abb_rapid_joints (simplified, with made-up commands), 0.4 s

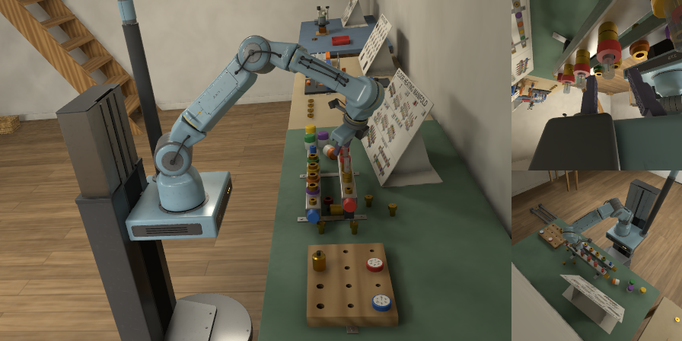R joints -11 43 -33 79 2 109 -25, 594 -11 1003, -26 36 -89, -63 -77 -12, 41. Torso joints 489. Base. Camera 538 -1336 1591, -15 89 -44, 99 11 -11
MoveAbsJ [-11.0,42.8,-33.3,78.6,1.7,108.8,-25.1], v10, fine, tool0;
g_MoveTo 40.8;
Set_torso [488.5];
Set_base [0.0,0.0,0.0];

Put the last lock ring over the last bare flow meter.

MoveAbsJ [-3.0,32.9,-21.9,99.4,19.4,93.4,-61.0], v300, fine, tool0;
g_MoveTo 71.9;
